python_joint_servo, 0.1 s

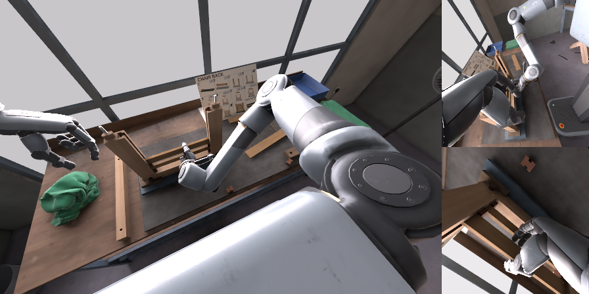R joints 76 35 -120 113 6 -77 -50, 525 -37 184, 100 3 -3, -3 -2 -100, 41, tips 17 18 124, 26 76 125, 6 75 125, -14 43 57. L joints 82 100 -67 125 141 -70 -28, 411 200 442, -30 -1 -95, -28 96 7, 18, tips 17 -22 123, 26 -70 125, 6 -44 75, -13 -41 67. Torso joints 798. Base. Head -24 55. Camera 116 -29 742, 52 -23 -82, -41 -91 0
right.servo_j([1.319, 0.620, -2.090, 1.979, 0.107, -1.340, -0.867])
right.gripper.move(0.041)
right.move_thumb(0.017, 0.018, 0.124)
right.move_index(0.026, 0.076, 0.125)
right.move_middle(0.006, 0.075, 0.125)
right.move_ring(-0.014, 0.043, 0.057)
left.servo_j([1.433, 1.744, -1.170, 2.179, 2.455, -1.221, -0.494])
left.gripper.move(0.018)
left.move_thumb(0.017, -0.022, 0.123)
left.move_index(0.026, -0.070, 0.125)
left.move_middle(0.006, -0.044, 0.075)
left.move_ring(-0.013, -0.041, 0.067)
torso.move(0.798)
base.move(0.000, 0.000, 0.000)
head.move(-0.418, 0.960)

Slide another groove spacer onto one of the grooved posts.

right.gripper.move(0.040)
right.move_index(0.026, 0.075, 0.125)
right.move_middle(0.006, 0.075, 0.124)
right.move_ring(-0.013, 0.043, 0.057)
left.move_middle(0.006, -0.044, 0.074)
left.move_ring(-0.013, -0.040, 0.066)
